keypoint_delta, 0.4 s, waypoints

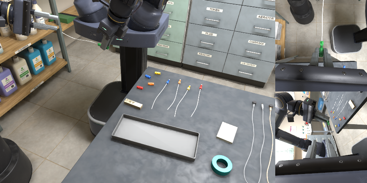R -284 327 747, 94 30 18, -25 94 -24, 25. L -114 403 732, -39 89 22, 50 0 87, 11. Camera 1399, 0 65 76, 100 0 0

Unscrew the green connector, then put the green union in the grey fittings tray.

R516530500504462495513467513 L454461510489496492500496511
